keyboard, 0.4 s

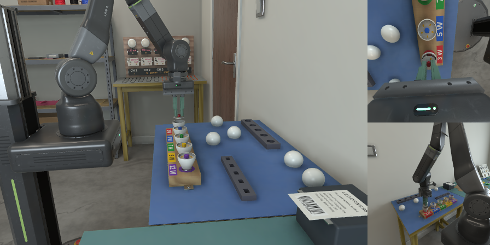R -24 250 967, 0 100 0, -100 0 -9, 11. Base. Camera 1148, -1 29 96, 100 2 0

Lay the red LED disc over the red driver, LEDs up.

> a2 f12 x3
